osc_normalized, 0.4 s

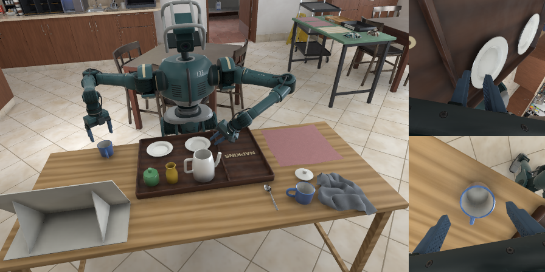R 222 -462 121, 1 0 -100, -64 77 -1, 94. L 305 95 62, -32 -64 -70, -30 -63 71, 23. Base. Camera 1436 -107 863, -82 11 -56, 16 99 -4

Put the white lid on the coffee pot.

[0.000, 0.000, 0.000, 0.000, 0.000, 0.000, -0.70, 0.151, 0.279, 0.251, 0.184, -0.017, 0.082, 0.49, 0.000, 0.000, 0.000]
